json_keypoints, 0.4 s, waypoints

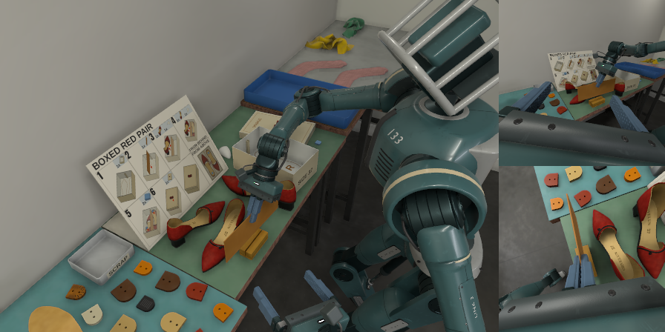R 444 105 133, 18 42 -89, 92 -39 0, 2. L 305 380 264, 68 -73 -7, -73 -64 -24, 110. Base. Camera 251 803 924, 20 -74 -64, -97 -24 -3
{"right": {"points": [421.7, 54.4, 239.4, 433.6, 109.3, 132.8, 453.5, 101.0, 132.9]}, "left": {"points": [223.9, 468.5, 272.2, 257.9, 338.5, 248.0, 352.1, 422.3, 279.6]}, "base": [0.0, 0.0, 0.000]}

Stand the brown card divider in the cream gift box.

{"right": {"points": [411.6, 37.5, 292.9, 435.8, 86.5, 185.4, 454.2, 71.7, 185.4]}, "left": {"points": [223.8, 468.6, 272.2, 257.8, 338.6, 248.1, 352.0, 422.4, 279.6]}, "base": [0.1, 0.3, 0.000]}
